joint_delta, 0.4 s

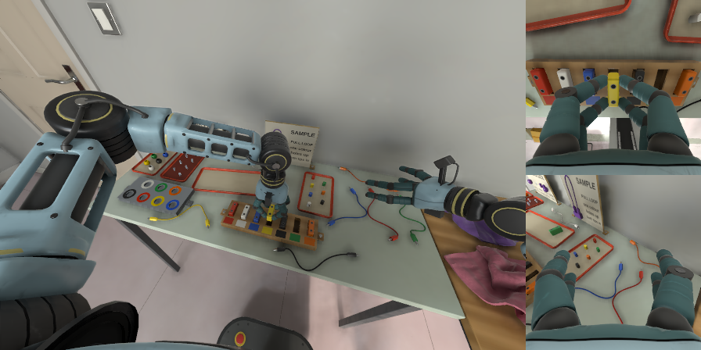R joints 3 66 0 120 82 -44 77, 533 -250 153, 70 54 -47, 61 -79 0, 112, tips 19 -66 131, 19 66 131, -19 66 131, -19 -66 131. L joints 106 27 -110 106 -79 74 -18, 425 60 64, 0 0 -100, -5 -100 0, 11, tips 19 13 130, 19 -14 131, -19 -13 131, -19 14 131. Torso joints 591. Base. Camera 131 17 515, 69 16 -71, 22 -97 0

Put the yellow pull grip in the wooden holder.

Rt500500500i500500500m500500500r500500500 L493498497501496494501489t500491497i500515493m500516493r500484493 B500500500
